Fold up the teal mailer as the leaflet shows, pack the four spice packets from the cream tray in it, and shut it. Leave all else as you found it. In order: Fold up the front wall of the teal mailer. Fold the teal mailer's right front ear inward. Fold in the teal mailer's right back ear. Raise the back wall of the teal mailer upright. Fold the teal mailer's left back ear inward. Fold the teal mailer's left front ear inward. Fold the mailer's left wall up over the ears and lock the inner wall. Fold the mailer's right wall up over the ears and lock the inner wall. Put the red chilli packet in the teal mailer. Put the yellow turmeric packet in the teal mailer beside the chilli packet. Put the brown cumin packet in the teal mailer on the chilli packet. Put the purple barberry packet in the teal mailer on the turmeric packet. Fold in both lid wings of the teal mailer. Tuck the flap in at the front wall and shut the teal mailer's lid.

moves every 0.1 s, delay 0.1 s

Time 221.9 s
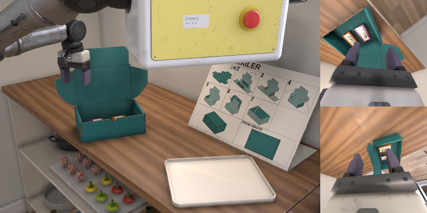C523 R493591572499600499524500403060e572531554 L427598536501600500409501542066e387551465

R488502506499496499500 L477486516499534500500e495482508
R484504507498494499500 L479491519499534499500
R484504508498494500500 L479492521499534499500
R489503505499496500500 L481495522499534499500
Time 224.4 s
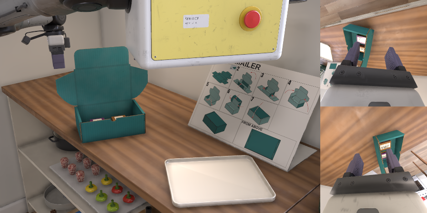C523 R484593581505598483532482407060e551533549 L410593555506598484468517593066e391534484

Le498478506
Le498478504
Le499478505
Le500479505
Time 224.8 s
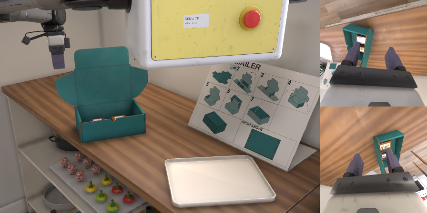C523 R484593581505598483532482407060e551533549 L410593555506598484468517593066e390525486

Le502481507
hold
hold
hold
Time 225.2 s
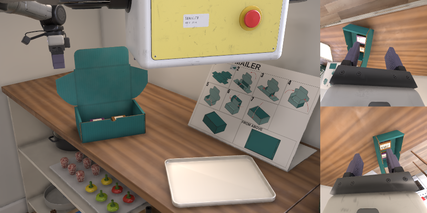C523 R484593581505598483532482407060e551533549 L410593556506598484468517593066e390520488

hold
hold
R499511500498499499460 L499511498498499499460
R499522500496499499460 L500522497496499499460
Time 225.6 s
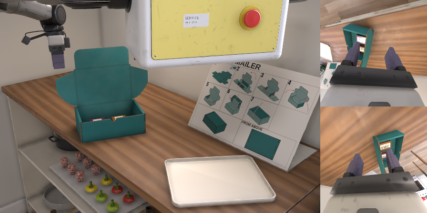C523 R484593581505598483532482407060e550533549 L410593556506598484468518593066e391521488

R500528497497499499460 L501527495497499499460
R501524496 L502524495
R501517497 L501518496500500500460
R501510498500500500460 L501511498500500500460
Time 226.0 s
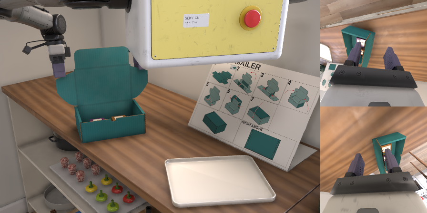C523 R483604580507598480533479408046e547539546 L410604554508598480467521592050e392527489

R501505500500500500460 L500504500500500500460
R500502500 L500501501500500500464
hold
hold
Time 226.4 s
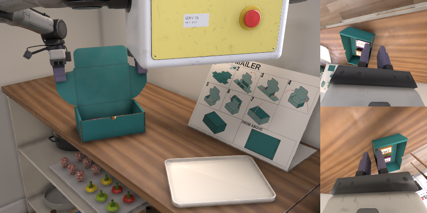C523 R484606579507598480533479408010e547540546 L411605553508598480467522592014e393528489

hold
hold
hold
hold
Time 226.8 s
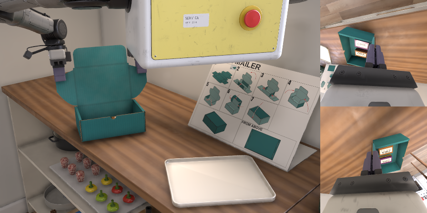C523 R484606579507598480533479408002e547540546 L411606553508598480467521592002e393528489

R501499492504511500500 L504499492503489503500e491493490
R502499483508522501500e532499511 L508499485507478505500e483490482
R503499477510528501500 L512499480508472505500
R502500476509528502500 L513500481508472504500
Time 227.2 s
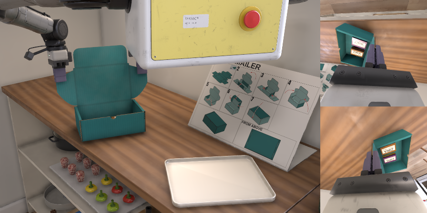C523 R485605574503599489508489401002e557539549 L413605549504599489444511582002e388524483

R502500477509528502500 L513501481509471504500
R501500478509528502500 L513501482509471504500
R498501481507529502500 L513501486506471502500
R495501485504530502500e503504499 L513501491504471500500
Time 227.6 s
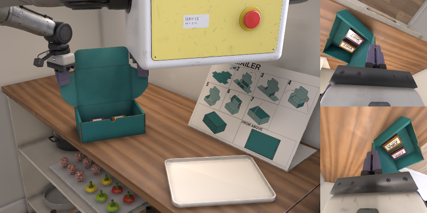C523 R486605565499600502469501405002e564540550 L418605541500600502415499553002e383524475

R493501487502530502500e499504498 L514501495503470499500
R492501488501530502500e496504498 L514501495503470499500
R491501487501530503500e497508497 L514501495503471499500
R491501488501530503500e496509496 L514501495503471499500e501503501
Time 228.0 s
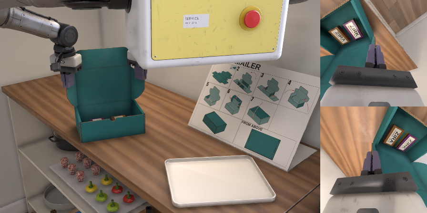C523 R483606560497600505431502427002e564542549 L423605539498600506401497513002e383525474

R490502489502529503500 L515502497504471498500e501503501
R490502491503529504500 L514503499505471498500
R489503490503529505500 L514503500505471498500
R490504490504527505500 L514504498507472499500
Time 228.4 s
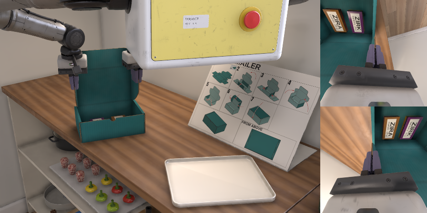C523 R479606556496599511408500462002e562546547 L429606538496599511404500471002e383527475

R496510487512517507500 L511510491514482502500
R503516482521507509500 L509516484523494506500
R507522478527501510500e512516494 L508522479528500509500
R507525479529500510500e507520491 L507525480529500510500
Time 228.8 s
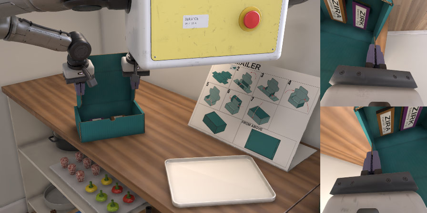C523 R479612549487592538403496476002e564552545 L433612533486592537410504457002e382535468

R506526484529499509500e502524487 L505526484528501510500
R505526487527498508500e499526485 L504526487526502510500
R504524490524497506500e497522485 L503523490523502510500
R503520493520497504500e495518487 L501520493518502509500
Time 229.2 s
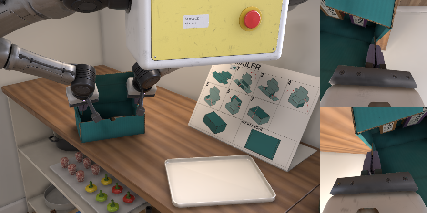C523 R482622544476568569404494472002e564562540 L435622527475568569408506461002e385549461

R502513496513498502500 L501513497511502506500
R500506499504498500500 L500505500503502503500
R500493503492498495500 L498492503490502499500
R499482507482497491500 L496481506479503497500e489469510
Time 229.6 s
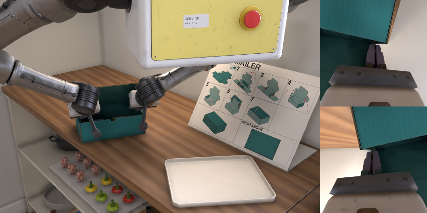C523 R482624543474563573405496470002e564563538 L434624526474563573407504463002e385551460

R499478510477496489500 L495476509475504496500e489463514
R499479511479496490500 L495478509477504495500e492465514
R499487506487497494500 L497486506486502497500e496479509
R499494502495498498500 L499494502
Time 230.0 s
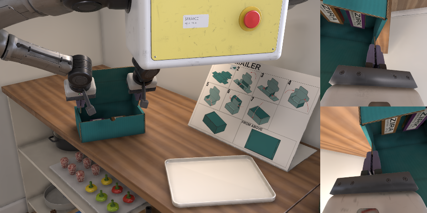C523 R482616547482584552406500466002e565554545 L432616530482584552406500467002e382538465

L501499499499500500500
hold
R499499501500500500500
hold
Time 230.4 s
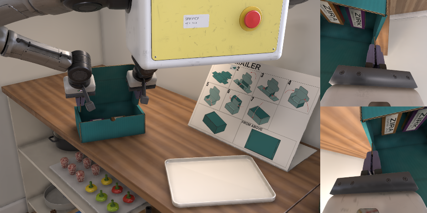C523 R482616547482584551406500466002e566553545 L433616529482584551406499467002e382538465

hold
R500500500500500500538 L500500501501500500528
hold
hold
hold
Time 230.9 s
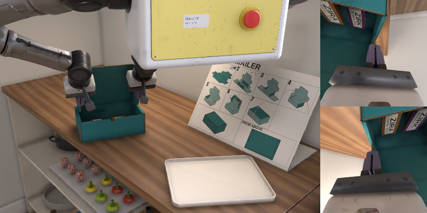C523 R482616547482584551406501466011e565553545 L433616529482584551406500467007e382538465

hold
hold
hold
hold
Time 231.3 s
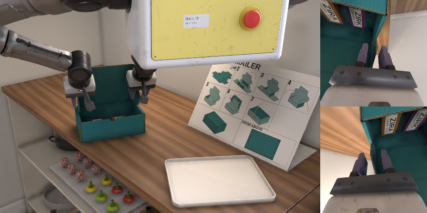C523 R482616547482584551406501466040e565553545 L433616529482584551406500467030e382538465

R500498500 L500498499
R502491495501499500500 L502490494500501501500
R504482489e502491505 L503482489
R505478486501499500500 L504478486500501501500
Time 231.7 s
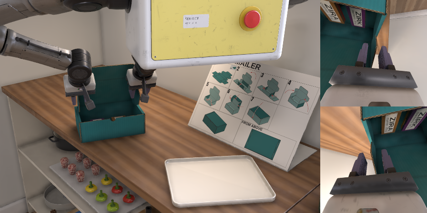C523 R483612545481584551406501465040e566552546 L433612527482584551405499468030e381536463

R505475485 L501478487499502501500
R507466482499499499500 L483480492491510502500
R507457479498500499500e500481508 L463483499482517502500
R505453479498500499500e497479508 L452485505477521502500
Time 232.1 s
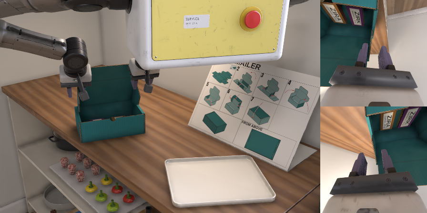C523 R486598537481584550407501464040e567546548 L427604523486589543402493481030e376527457

R500454481497500499500e491480506 L455488510478522502500
R487463489494501498500 L464497521481525501500
R470472499491501497500 L471506533484527500500
R457479507489501497500 L476512543487529500500
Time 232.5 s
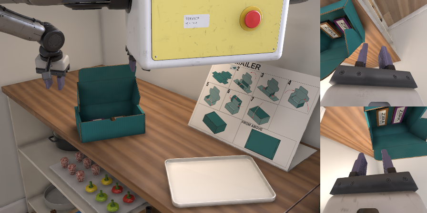C523 R481583532484588544406501465040e560540550 L411602531495598519402492518030e376518461

R452481510489501497500 L480516546488530500500e520503548
R450483511489502497500 L486518546488530500500e526507553
R452484510489502497500 L492518544488530501500
R469490506493501498500 L511520538492530501500
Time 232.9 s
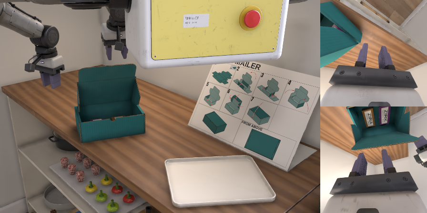C523 R460575536489595529406500467040e544535546 L404609550500600503418499557030e386521481

R489496502 L531522531497529500500
L548525525499529500500
L555525522500529501500e534517532
L552523518501526501500e533515529
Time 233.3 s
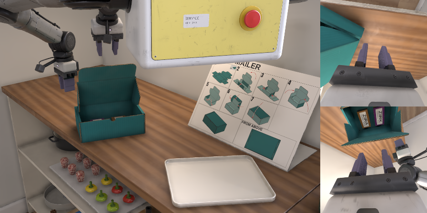C523 R458574537490596527406500467040e541535545 L421619562501600499448501586030e399529496

L546521514501521500500e530515523
L536519509500512500500
L528517505
L523515503
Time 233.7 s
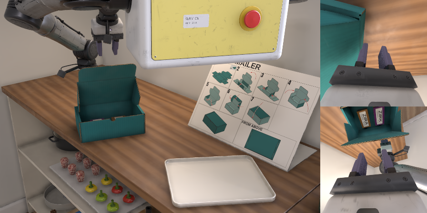C523 R458574537490596527406500467040e541535545 L436626567500600499466501594030e410535504

L523516502
L523516502
L521515502
L513509501
